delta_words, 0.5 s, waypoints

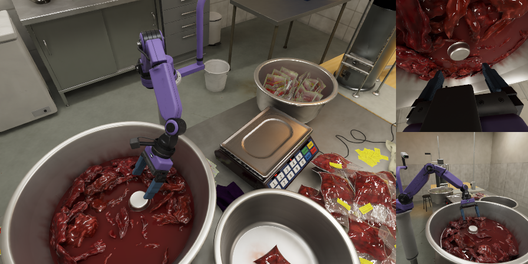R -174 675 420, -50 79 -36, 49 -8 -87, 94. Camera 834, 0 73 69, 100 0 0

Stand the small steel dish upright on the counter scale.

R left 1 down 10 near 2 tipaway 3 ccw 6 tipleft 5
